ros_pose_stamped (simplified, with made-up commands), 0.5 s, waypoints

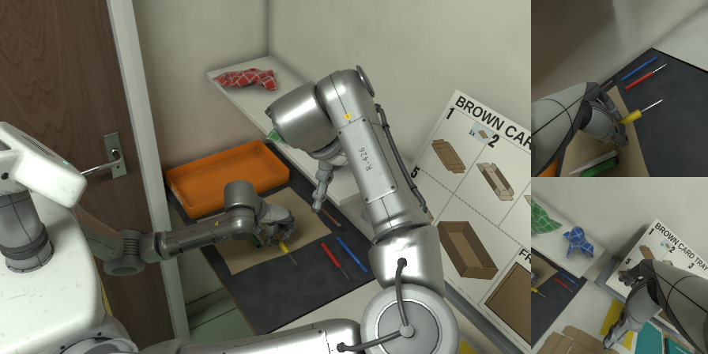R 566 -93 499, 0 0 -100, 100 0 0, 104, tips 9 -10 133, 25 112 135, 7 113 135, -11 113 131. L 630 217 50, 0 0 -100, -100 -2 0, 0, tips 18 -41 122, 19 -63 123, 7 -48 69, -11 -46 61. Base. Camera 96 -624 1108, 39 67 -64, 86 -51 -1
right_pose: {position: {x: 0.5659, y: -0.0929, z: 0.4986}, orientation: {x: -0.707, y: -0.707, z: 0.001, w: 0.001}}
right_gripper: {position: 0.1037}
right_thumb: {thumb_x: 0.0088, thumb_y: -0.0100, thumb_z: 0.1331}
right_index: {index_x: 0.0249, index_y: 0.1123, index_z: 0.1349}
right_middle: {middle_x: 0.0065, middle_y: 0.1127, middle_z: 0.1353}
right_ring: {ring_x: -0.0114, ring_y: 0.1131, ring_z: 0.1313}
left_pose: {position: {x: 0.6297, y: 0.2165, z: 0.0498}, orientation: {x: -0.714, y: 0.700, z: -0.001, w: 0.001}}
left_gripper: {position: 0.0000}
left_thumb: {thumb_x: 0.0181, thumb_y: -0.0406, thumb_z: 0.1217}
left_index: {index_x: 0.0191, index_y: -0.0633, index_z: 0.1227}
left_middle: {middle_x: 0.0073, middle_y: -0.0483, middle_z: 0.0695}
left_ring: {ring_x: -0.0107, ring_y: -0.0458, ring_z: 0.0615}
base: {forward: 0.0000, left: 0.0000, turn_left: 0.000}

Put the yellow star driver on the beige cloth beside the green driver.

right_pose: {position: {x: 0.5663, y: -0.0926, z: 0.4985}, orientation: {x: -0.707, y: -0.707, z: 0.001, w: 0.001}}
left_pose: {position: {x: 0.5951, y: 0.3014, z: 0.0489}, orientation: {x: -0.716, y: 0.699, z: 0.001, w: -0.001}}
left_thumb: {thumb_x: 0.0178, thumb_y: -0.0442, thumb_z: 0.1203}
left_index: {index_x: 0.0196, index_y: -0.0601, index_z: 0.1214}
left_middle: {middle_x: 0.0073, middle_y: -0.0483, middle_z: 0.0694}
left_ring: {ring_x: -0.0107, ring_y: -0.0458, ring_z: 0.0614}
base: {forward: 0.0000, left: -0.0002, turn_left: 0.000}
